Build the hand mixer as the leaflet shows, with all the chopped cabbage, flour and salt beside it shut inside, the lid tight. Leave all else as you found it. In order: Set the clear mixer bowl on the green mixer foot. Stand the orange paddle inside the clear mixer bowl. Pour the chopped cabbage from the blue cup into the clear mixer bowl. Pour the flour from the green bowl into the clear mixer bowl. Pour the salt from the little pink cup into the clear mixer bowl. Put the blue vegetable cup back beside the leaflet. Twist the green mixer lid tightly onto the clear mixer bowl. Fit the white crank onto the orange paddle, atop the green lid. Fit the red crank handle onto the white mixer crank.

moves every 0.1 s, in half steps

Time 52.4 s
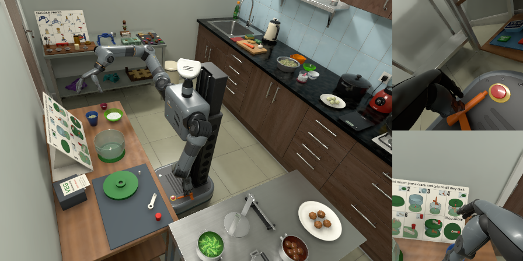C541 R370713552510587452402500480096t517487622i529606623m506607625r482607621e436694654 L524900520500600500468500595007t517469626i525432628m506459611r487460563e510790486

Lt500539497i503463495m500498467r500500504
Lt502528495m500495483
hold
Lm500498497
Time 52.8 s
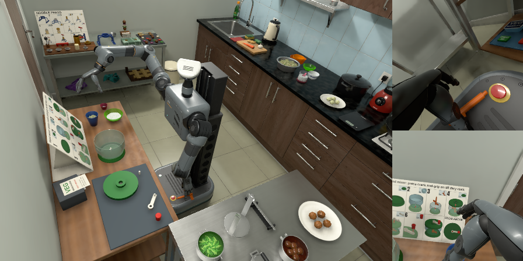C541 R370713552510587452402500480096t517487622i529606623m506607625r482607621e436694654 L524900520500600500468500595066t517511623i529398625m506458578r487460567e510790486

Lm500498497
Lt500499500i500499500
L502502499500498500500t500493502i500505500
L506508500500496500500t500488501i499511500
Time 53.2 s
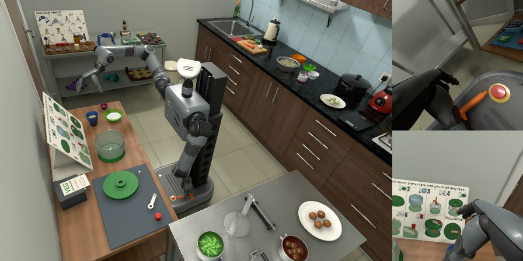C541 R370713552510587452402500480096t517487622i529606623m506607625r482607621e436694654 L524900520500600500467500594067t517511622i529399625m506456575r487460567e511790486

L508510499500494500500t500485500i499512499
L508510499500492500500t500487495i499511493
L506506500t500488489i499512486
Lt500488486i499511486
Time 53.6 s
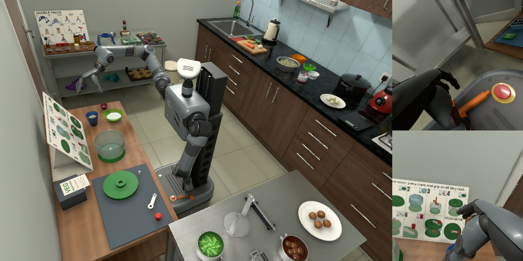C541 R370713552510587452402500480096t517487622i529606623m506607625r482607621e436694654 L525902520500600500463500593039t517492619i527417618m506456575r487460567e512791486

Lt500490489i499510491
Lt500490494i499510497
Lt500494498i500503499
Lt500496499i500503499m500500499r500500499
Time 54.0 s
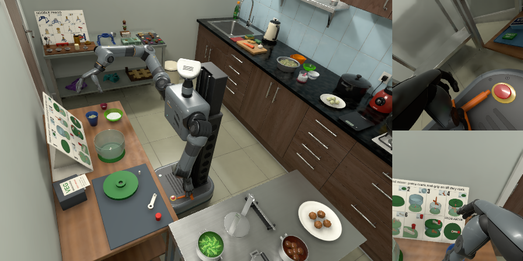C541 R370713552510587452402500480096t517487622i529606623m506607625r482607621e436694654 L526902520501600500463500593021t517480608i526429609m506456575r487460567e512791486

Lt500497500i500503500m500501500r500501500
Lr500501500
Lt500498500i500502500m500500501r500500501
Lt500498499i500503499m500500499r500499499
Lt499500500i500500499m500499500r500499500
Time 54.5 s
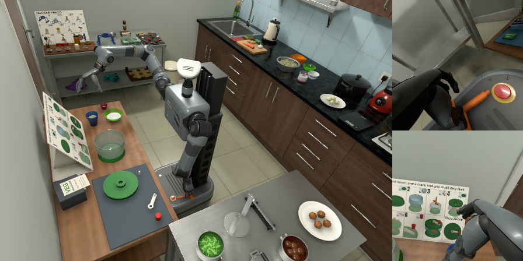C541 R370713552510587452402500480096t517487622i529606623m506607625r482607621e436694654 L526902520501600500463500593015t518476607i526433609m506456575r487460566e512791486

Lt500499499i500502499
Lt499500500i500499500
L500508500498500501500t500500501i500499501
L500522500t500500501
L500528500498500501500
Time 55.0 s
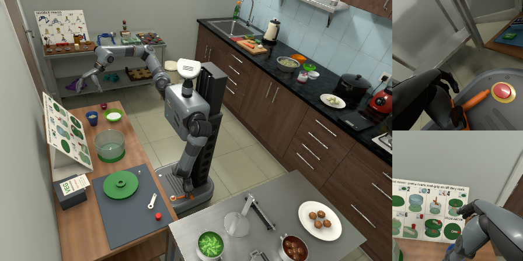C541 R370713552510587452402500480096t517487622i529606623m506607625r482607621e436694654 L526905520500600500463501593016t517476608i526432609m506456575r487459567e513792489

L500530500
L501528502497498499500
L500524500
L500520500500500500500
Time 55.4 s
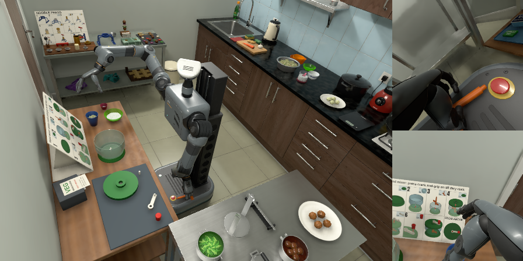C541 R370713553510587452402500480096t517487622i529606623m506607625r482607621e436694654 L525911520501600498462502593015t517476608i526432609m506456575r487459567e515793495

L502518499
L502512499
hold
L500502500
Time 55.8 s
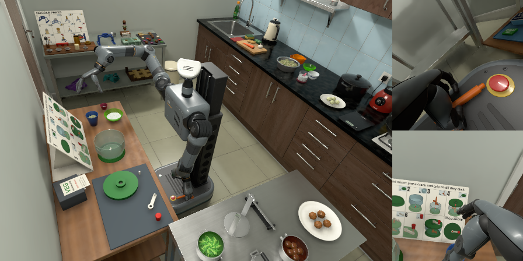C541 R370713552510587452402500480096t517487622i529606623m506607625r482607621e436694654 L525913519500600498462502593015t517476608i526432609m506456575r487459567e516794498

Lt500501499
hold
Lt500499500i500505500
Lt500500501
Li500505500
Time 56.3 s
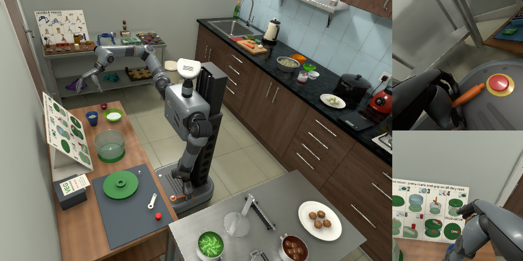C541 R370713552510587452402500480096t517487622i529606623m506607625r482607621e436694654 L525913520500600498462502593014t518476608i526436609m506456575r487459567e516794498

Lt500501500i500505500
Li500505500
Li500505500
Li500505500
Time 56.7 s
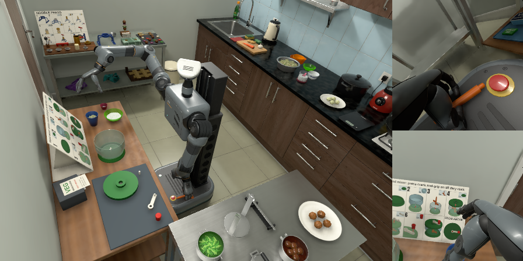C541 R370713552510587452402500480096t517487622i529606623m506607625r482607621e436694654 L525913519500600498462502593011t518477608i525442609m506456575r487459567e516794498

Li500505500
Li500505500
Li500505500
Lt500497500i500502499
